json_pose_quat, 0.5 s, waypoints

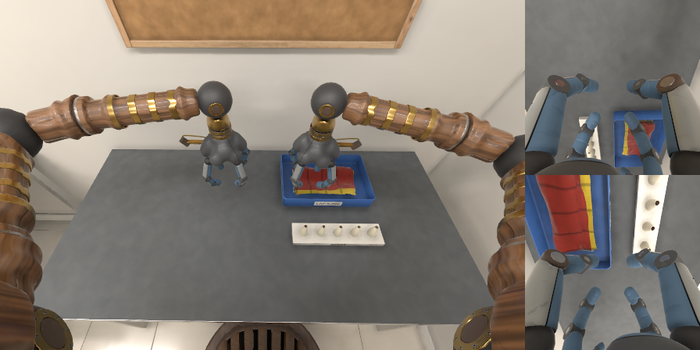R 573 -152 1043, 1 0 -100, -69 72 -1, 70, tips 0 -45 179, 45 0 179, 0 45 179, -45 0 179. L 580 112 1044, 2 0 -100, 73 69 1, 70, tips 0 45 179, 45 0 179, 0 -45 179, -44 0 179. Base. Head 0 52. Camera 113 -1 1639, 61 0 -79, 0 -100 0
{"right": {"position": [0.573, -0.152, 1.043], "rotation": [0.005, -0.371, 0.929, -0.002], "gripper": 0.070, "thumb": [0.000, -0.045, 0.179], "index": [0.045, 0.000, 0.179], "middle": [0.000, 0.045, 0.179], "ring": [-0.045, 0.000, 0.179]}, "left": {"position": [0.580, 0.112, 1.044], "rotation": [0.007, 0.395, 0.919, 0.004], "gripper": 0.070, "thumb": [0.000, 0.045, 0.179], "index": [0.045, 0.000, 0.179], "middle": [0.000, -0.045, 0.179], "ring": [-0.044, 0.000, 0.179]}, "base": [0.000, 0.000, 0.000], "head": [0.002, 0.909]}

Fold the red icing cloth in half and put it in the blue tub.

{"right": {"position": [0.550, -0.068, 1.048], "rotation": [0.002, -0.371, 0.929, 0.000]}, "left": {"position": [0.556, 0.194, 1.048], "rotation": [-0.002, 0.395, 0.919, 0.000], "ring": [-0.045, 0.000, 0.178]}}
